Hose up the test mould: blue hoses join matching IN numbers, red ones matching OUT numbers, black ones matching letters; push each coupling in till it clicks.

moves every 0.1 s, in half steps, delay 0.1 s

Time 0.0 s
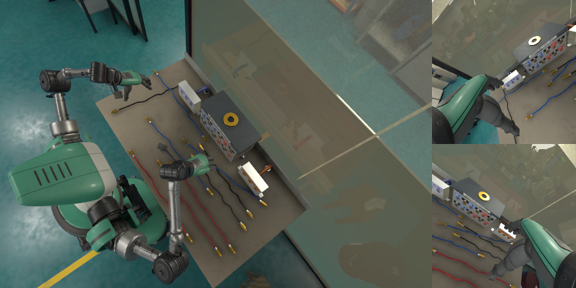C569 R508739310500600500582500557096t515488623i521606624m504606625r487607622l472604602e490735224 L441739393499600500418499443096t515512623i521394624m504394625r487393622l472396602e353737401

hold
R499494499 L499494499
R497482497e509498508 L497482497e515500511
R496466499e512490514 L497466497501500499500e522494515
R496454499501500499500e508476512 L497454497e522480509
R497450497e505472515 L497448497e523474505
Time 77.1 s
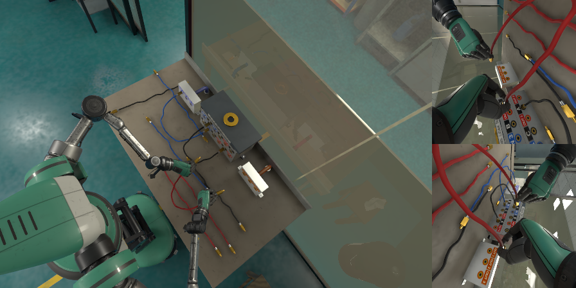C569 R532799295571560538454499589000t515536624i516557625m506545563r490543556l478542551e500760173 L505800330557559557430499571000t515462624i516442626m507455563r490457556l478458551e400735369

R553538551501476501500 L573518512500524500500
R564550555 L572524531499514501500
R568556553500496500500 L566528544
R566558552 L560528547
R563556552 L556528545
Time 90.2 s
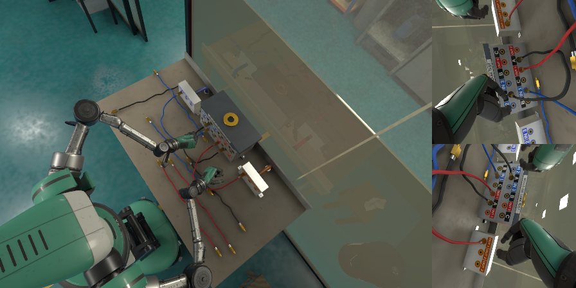C569 R541794312581559499503498600006t515532625i515562625m507544574r490541566l479539560e513774208 L502796365515560579402500518007t515469624i515438625m507456574r490460566l479461559e397729360

B502442500
B503440500
B503440500
B502441500
B502444500
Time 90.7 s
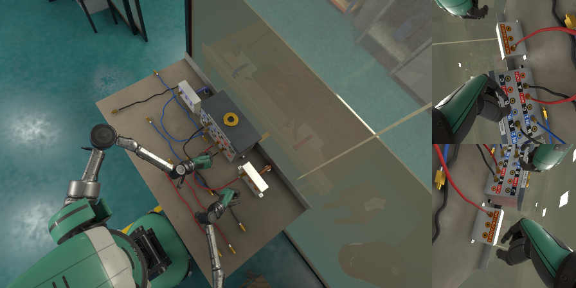C569 R561794287581559499503498600006t515532625i515562625m507544574r490541566l479539560e532774183 L522796340514560579402500518007t515469624i515438625m507456574r490460566l479461559e417729335

B502449500
B502457500
B501465500
B501473500
B501483500
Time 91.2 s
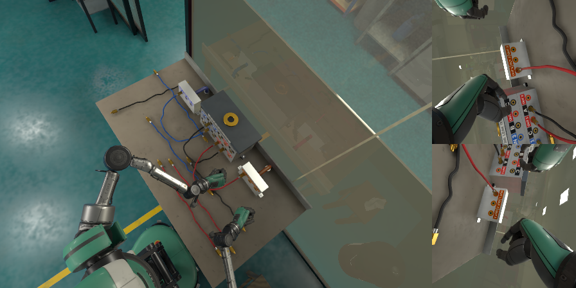C569 R576794267581559499503498600006t515532625i515562625m507544574r490541566l479539560e548774163 L537796320514560579402500518007t515469624i515438625m507456574r490460566l479461559e433729315

hold
hold
hold
hold
hold
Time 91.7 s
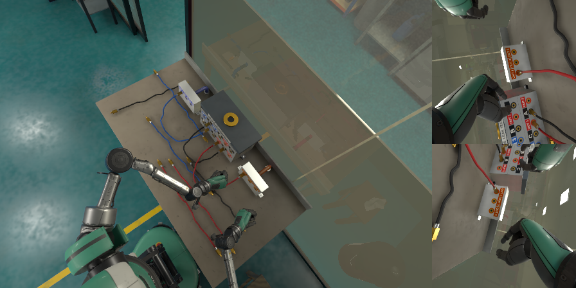C569 R577794266581559499503499600006t515532625i515562625m507544574r490541566l479539560e551774159 L538796319515560579402500518007t515469624i515438625m507456574r490460566l479461559e435729312

hold
hold
hold
hold
hold
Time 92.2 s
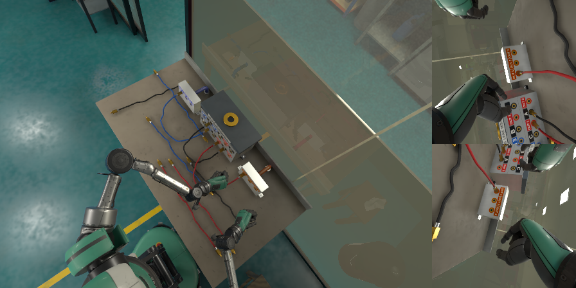C569 R577794265581559499503498600006t515532625i515562625m507544574r490541566l479539560e551774159 L538796319515560579402500518007t515469624i515438625m507456574r490460566l479461559e435729311

R497502500500508500500 L490500508500492500500
R493506499500516500500 L478500518500482500500
R486510501500524500500 L466502529500472500500
R483512501500530500500 L458502537500466500500
R483512501500534500500 L455502540500462500500
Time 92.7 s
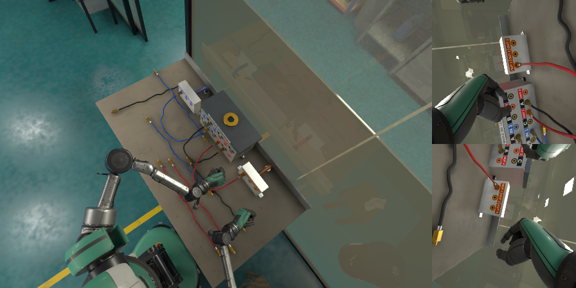C569 R575796265580559488516498599006t515532625i515562625m507544574r490541566l479539560e549776164 L533796323502560580400500503007t515469624i515438625m507456574r490460566l479461559e435729312

R483512501500534500500 L455504540500462500500e503500500
R485512502500532500500 L457502539501462501500e503498500
R485512502500532500500 L457500539501462501500e503500500
R483516501499534499500 L457500539501462501500e503502500
R483520501499534499500 L455498540500462500500e500502500
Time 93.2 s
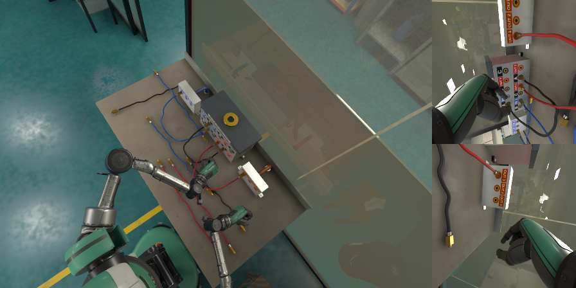C569 R571799265573560466543498590006t515532625i515562625m507544574r490541566l479539560e543779177 L521797333477560577404500471007t515469624i515438625m507456574r490460566l479461559e434730312

R485528502500532500500 L455494540500462500500e500500500
R485540502501530499500 L458488537500464500500e504496498
R485566502501528499500 L465484533501468501500e504498498
R489584501500522500500 L473484527501474501500
R494582497500514500500e471514520 L481504518499484501500
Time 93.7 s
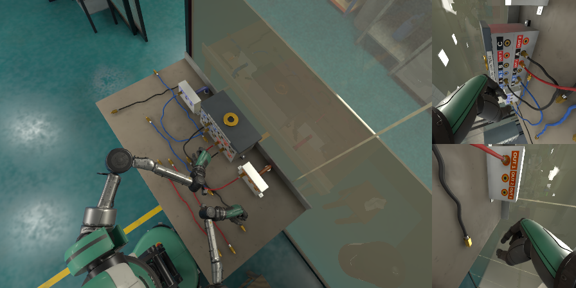C569 R567813265558560445569498572006t515532625i515562625m507544574r490541566l479539560e533781189 L508795344451559564421500439007t515469624i515438625m507456574r490460566l479461559e435730312

R500560497500506500500e491498510 L489520512500492500500
R501536496e502492504 L493522505
R500516497e506494503 L497512500
hold
R500500500 L500502500
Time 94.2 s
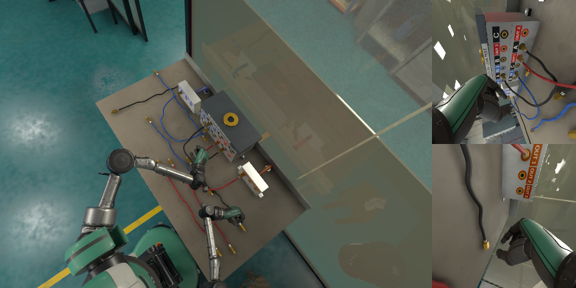C569 R566825264556560442573499569006t515532625i515562625m507544574r490541566l479539560e530781192 L505798346447559561424500435007t515469624i515438625m507456574r490460566l479461559e435731312

hold
hold
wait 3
L500498497
hold
hold
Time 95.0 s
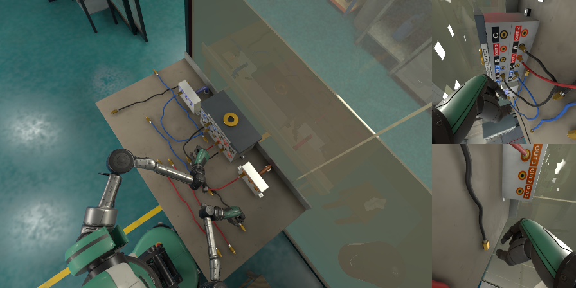C569 R566825264556560442573499569006t515532625i515562625m507544574r490541566l479539560e530781192 L505798346447559561424500435007t515469624i515438625m507456574r490460566l479461559e435732312

hold
R501516501500502500500e498494509
R503534503500504500500e494490516
R504540504501504501500e491490516
R504540501501504501500e489494515
R503536500e489498512
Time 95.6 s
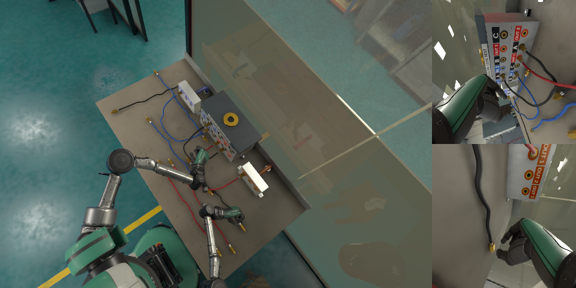C569 R567831265554560441574499567006t515532625i515562625m507544574r490541566l479539560e529780194 L505798346447559561424500435007t515469624i515438625m507456574r490460566l479461559e435732312

R503528497
R504518496
R507510493
R508504491
R507500493
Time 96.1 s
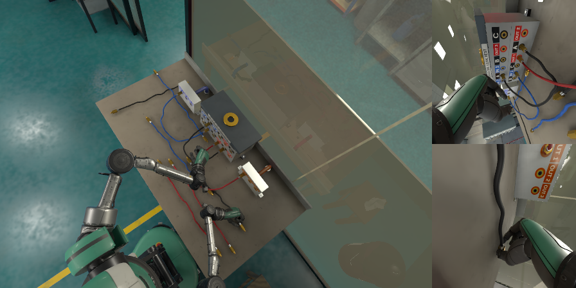C569 R568837264553560441575499566006t515532625i515562625m507544574r490541566l479539560e527780195 L505798346447559561424500435007t515469624i515438625m507456574r490460566l479461559e435732312

hold
hold
Rt500503500i500498501
Rt500506500i500496501
Ri501495500
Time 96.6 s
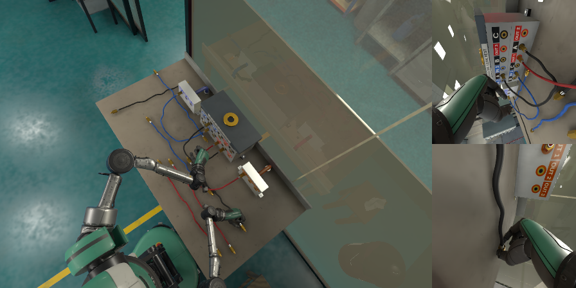C569 R569837263553560441575499566006t515532625i515562626m507544574r490541566l479539560e528780194 L505798346447559561424500435007t515469624i515438625m507456574r490460566l479461559e435732312

Rt501503499i501495499
Rt501509497i502488496m500500498r500500498l500500499
Rt501511497i502487496m500500497r500500497l501500497
Rt501512497i502487496m500500497
Rt501511497i502488496m500500497r500500497l501501497
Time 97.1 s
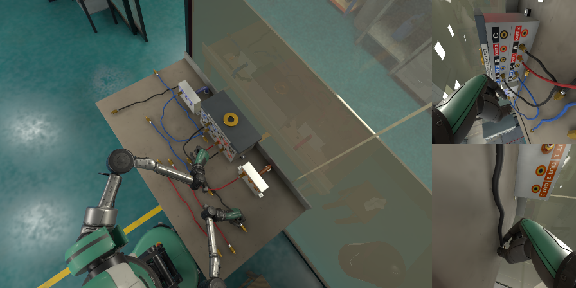C569 R569837263553560441575499566000t515537624i516558626m507544573r490541564l479539558e528780194 L505798346447559561424500435007t515469624i515438625m507456574r490460566l479461559e435732312

Rt500507498i501491497m500500497r500500497
Rm500500497l500500498
Rm500500497r500500497l500500498
R500498497m500500497
R502486489
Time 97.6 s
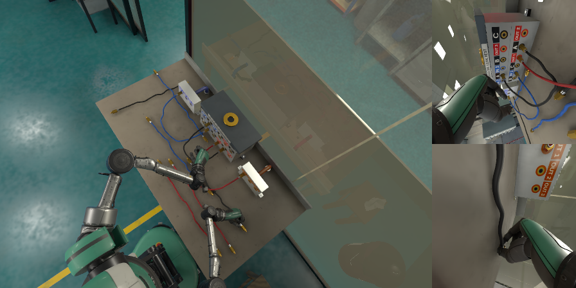C569 R569837263553560441575499566000t515537625i516558626m507544568r490540560l479540554e528780194 L505798346447559561424500435007t515469624i515438625m507456574r490460566l479461559e435732312

R507468477m500500498r500501499l500501499
R522452455 L503498497
R536446433500498500500t501508497i502490497 L505498491
R553462421t501510497i502489497m500500499r500501499l500501499 L509498487
R565486419500498500500t501511497i502487496m500501498r500501498e553488415 L511498485
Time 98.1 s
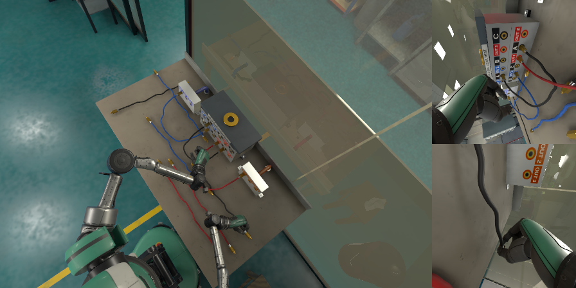C569 R574827251554561442574498568000t515537624i516558626m507544566r490541559l478541553e538780183 L506798345447559561424500435007t515469624i515438625m507456574r490460566l479461559e436732312

R571500419499498499500t501513496i502486495l500501499e544486416 L512500484
R571504419499498499500t501515495i502485494r499501498l500500499e536486416 L513500482
R568504416499498501500t501516495i503483494m500500499e528486415 L517502475
R567502415499498501500t501512496i502488496e524482414 L522502466500502500500
R567502415500498500500t500508498i501491498e520480416 L531502457
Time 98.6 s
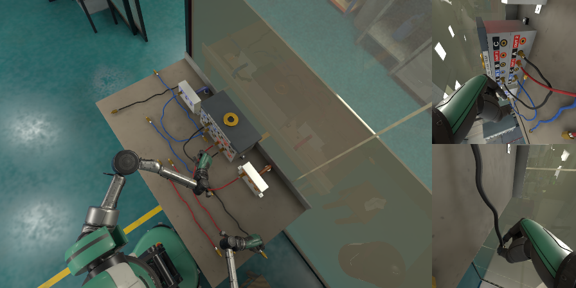C569 R593827229556560443572499569000t515537625i516557626m507545563r490543556l478542551e549776160 L510798340448559561424500435007t515469624i515438625m507456574r490460566l479461559e440732311

R567502415500498500500i501491497m500499501r500500501e515478419 L536502452500502500500
R565500413500498500500l501500501e508476420 L545504441500502500500
R563498416500496500500i502490497e503474425 L552504431500504500500
R552498428e501476439 L559506421
R541500443 L561508415499504501500
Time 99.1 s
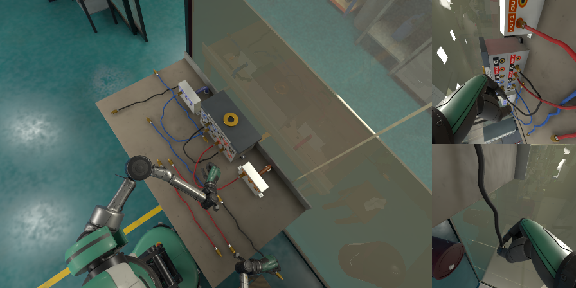C569 R610827206557560444570499571000t515536625i516558626m507544564r490543557l478542552e552770138 L522800324449559563422500437007t515469624i515438625m507456574r490460566l479461559e453733307

R531498460 L564508415
R523498472500498500500 L564512415500504500500e575516450
R512500484 L563516416500504500500e572518444
R505500491 L561522418500504500500e569524439
R500500500 L560536419500504500500
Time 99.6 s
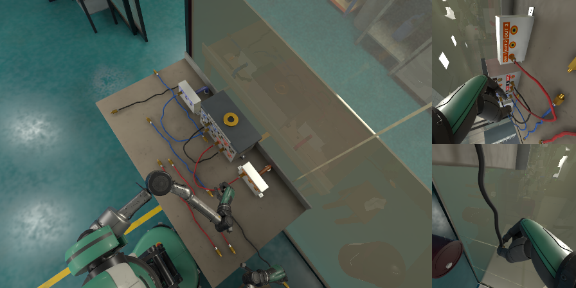C569 R616828197558561445569499572000t515536625i516557626m507544564r490543557l478542552e552767129 L539803301451559564420498440007t515469624i515438625m507456574r490460566l479461559e472738294

R493502507 L556548424
R488504516 L548562435500504500500
R484506521 L540574447
R484506521 L527572465501504499500e517566448
R485506519 L515558478e500564467
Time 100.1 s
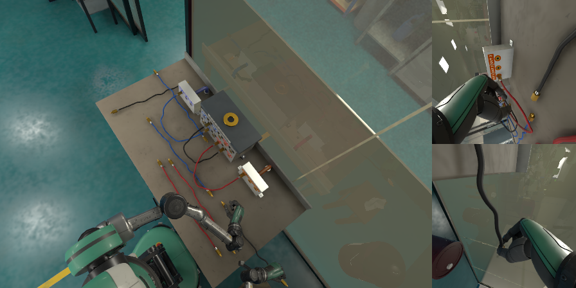C569 R614829201558561445569499572000t515536625i516557626m507544564r490543557l478542552e552768131 L552819282452559565419498441007t515469624i515438625m507456574r490460566l479461559e486750275

R489502512 L504536493e495546485
R495500506 L501516499e494524495
Le496512502
L500502500
Le494510503
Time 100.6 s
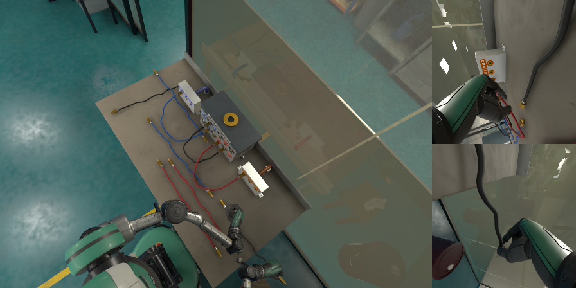C569 R612830203558561445570499572000t515536625i516557626m507544564r490543557l478542552e552769134 L553826280453559566418499442007t515469624i515438625m507456574r490460566l479461559e486761270

hold
hold
L499498501
hold
hold
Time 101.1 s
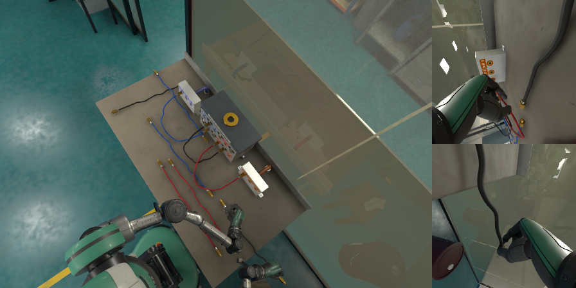C569 R612829203558561445570499572000t515536625i516557626m507544564r490543557l478542552e552769134 L553826281453559566418499442007t515469624i515438625m507456574r490460566l479461559e486762270

L493516499499508501500e488518510
L487532499499514501500e475532518
L487540502499514499500
L490540502499512499500
L493536502500508500500
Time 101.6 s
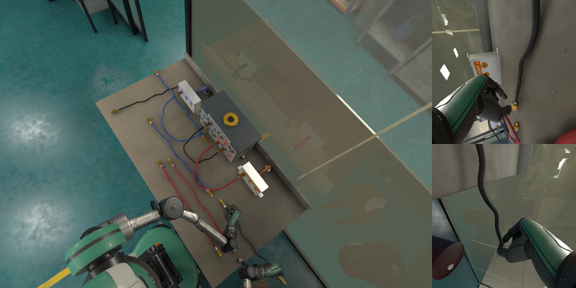C569 R612829203558561445570499572000t515536625i516557626m507544564r490543557l478542552e552769134 L551833281459560569414498450007t515469624i515438625m507456574r490460566l479461559e482767273

L496528502500504500500
L495516509
L491510513
L489504515
L491502513
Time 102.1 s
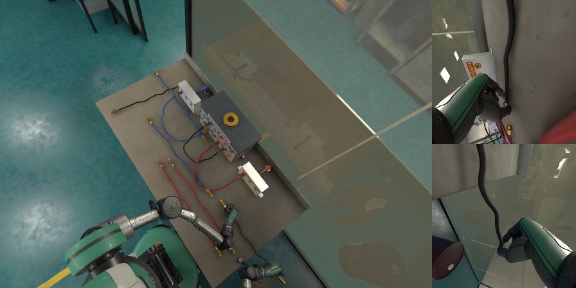C569 R612830203558561445570499572000t515536625i516557626m507544564r490543557l478542552e552769134 L550838283461560570412498452007t515469624i515438625m507456574r490460566l479461559e480770274

L495500509
hold
hold
Lt500497500i500499500
Lt500495500
Lt500497500
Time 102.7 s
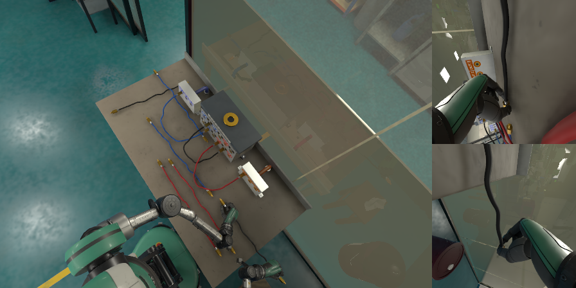C569 R612829203558561445570499572000t515536625i516557626m507544564r490543557l478542552e552769134 L549838284461560570412498452006t515469624i515438625m507456574r490460566l479461559e479770276

Lt501496499i501505499m500500499
Lt501493497i501510497m500500497r500500497l500500498
Lt501496498i501507498
Lm500500497r500500497l501500497
Lt501495499i501505499m500500497r500500497
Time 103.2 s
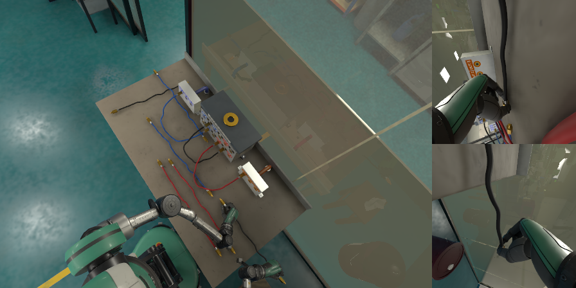C569 R612830203558561445570499572000t515536625i516557626m507544564r490543557l478542552e552769134 L549838284461560570412498452003t515466624i516440625m507456572r490460564l479461558e479770276

Lt500495499m500500497r500500497l501500498
Lm500500497r500500497l500500498
hold
Lt500496499i500504499m500500498r500499499
Lt500499500i500501500m500500501r500500501
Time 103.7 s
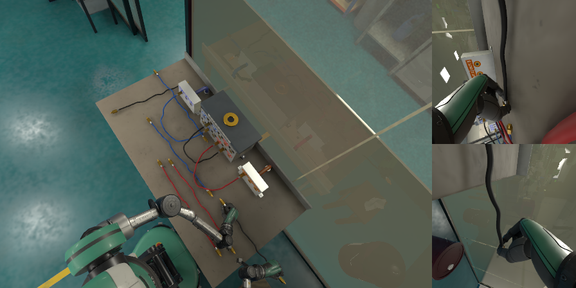C569 R612829203558561445570499572000t515536625i516557626m507544564r490543557l478542552e552769134 L549838284461560570412498452003t515466624i516440625m507456568r490460560l479461554e479770276

Lt500501500i500499500l500500501
L503500494
L508500488i500499500
L505500491
L500500500
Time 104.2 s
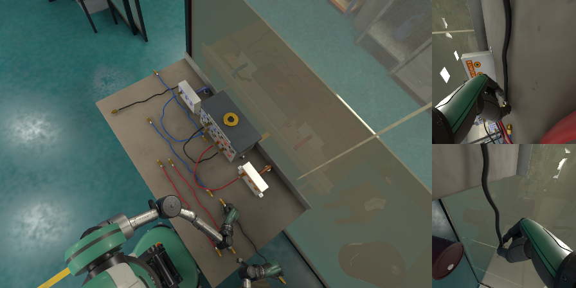C569 R612829203558560445570499572000t515536625i516557626m507544564r490543557l478542552e552769134 L549838283461559570412498452005t515467624i516439625m507456569r491460561l479461555e480770274

L496500504t500498500i500501500m499500506r499500505l500500504
Lt500496500i500503500
hold
Lt500496500i500504500m500500501
Lt500499499i500502499
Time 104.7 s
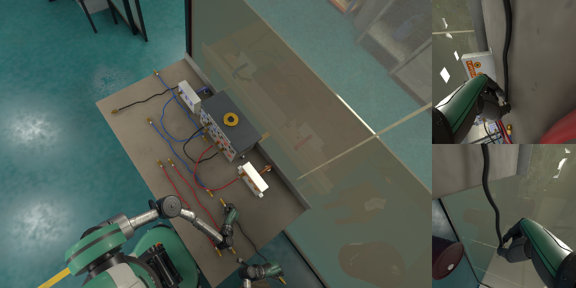C569 R612829203558561445570499572000t515536625i516557626m507544564r490543557l478542552e552769134 L549838283461560570412498452002t515465624i515439625m506456574r490460566l478461559e479770275

Lt500494498i501507498m500500498r500499499l501500499
Lt501489496i502512496m500500497r500500497l501500497
Lt501492497i502508497m500500497
Lt501491497i502510497m500500497r500500497
Lt501490497i502511496m500500497r500500497l501499498
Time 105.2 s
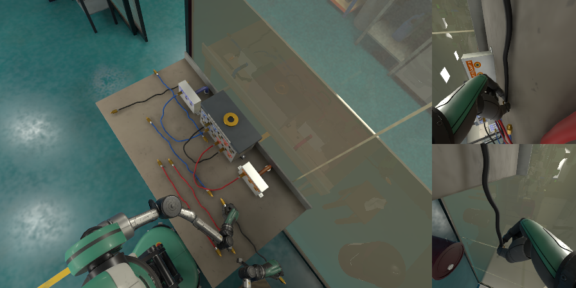C569 R612829203558561445570499572000t515536625i516557626m507544564r490543557l478542552e552769134 L549838283461560570412498452000t515463623i516441625m506456572r490460563l479461557e479770275

Lt501488496i502513495m500500497l501499498
Lm500500497r500500497l500499498
Lm500500497r500499497l500500498
R497496500 L499498499i502513496m500500497l500500498
R494484503 L500486497500502500500
R490468508500496500500 L500468497500504500500t501491497i502511496m500500497r500499498l500499498
